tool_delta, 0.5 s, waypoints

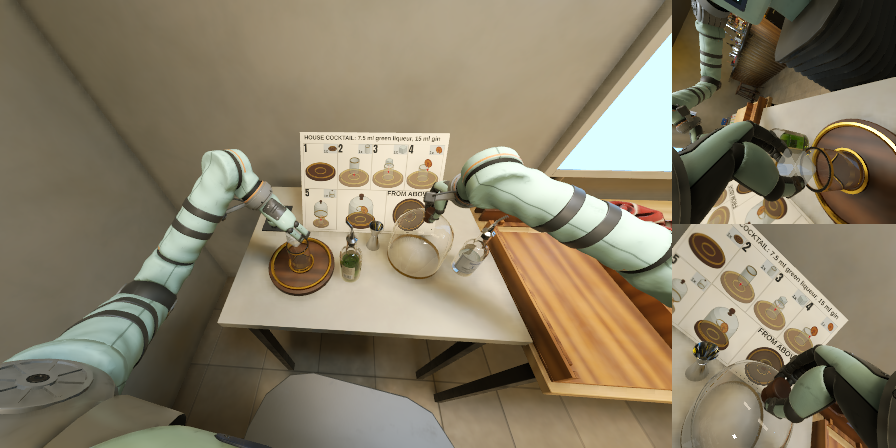R 219 383 374, -8 100 2, 14 0 99, 21, tips 13 22 104, 19 56 105, 4 55 105. L -110 420 345, 16 95 26, -84 -1 55, 28, tips 13 -19 104, 17 -59 105, 3 -60 105. Base. Head 13 43. Camera 565, -1 74 67, 100 2 0

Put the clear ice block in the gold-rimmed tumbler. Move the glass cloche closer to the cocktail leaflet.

R500500499500500500485t502516495i499489496m500495498 L501499505501500500486t501483495i500512497m500506498 B500500500 E500500
